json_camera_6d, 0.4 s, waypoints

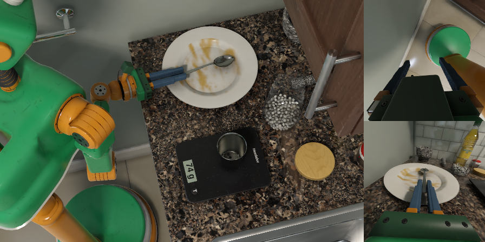R -4 -131 1387, 93 -27 26, 36 82 -45, 12. L -454 102 1725, 11 36 93, 71 62 -32, 80. Camera 2149, -6 -43 -90
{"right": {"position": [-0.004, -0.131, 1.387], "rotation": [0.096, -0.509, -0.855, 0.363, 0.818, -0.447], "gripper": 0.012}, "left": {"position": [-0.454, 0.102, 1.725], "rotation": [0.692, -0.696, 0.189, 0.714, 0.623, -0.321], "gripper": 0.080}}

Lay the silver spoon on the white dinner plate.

{"right": {"position": [-0.003, -0.126, 1.396], "rotation": [0.090, -0.502, -0.860, 0.363, 0.820, -0.442], "gripper": 0.000}, "left": {"position": [-0.454, 0.102, 1.725], "rotation": [0.692, -0.696, 0.189, 0.714, 0.623, -0.321], "gripper": 0.080}}
